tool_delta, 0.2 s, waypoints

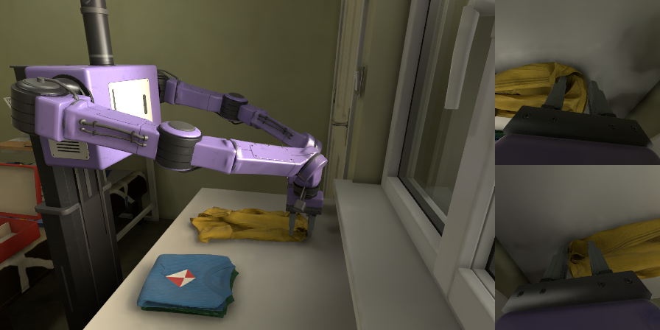R 155 462 757, -2 100 9, -99 -4 15, 40. L 173 466 884, -5 100 -8, 99 4 -15, 42. Base. Camera 1258, 0 33 94, 100 -1 0

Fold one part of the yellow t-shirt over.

R498498476500500500501 L498502477500500500500 B500500500
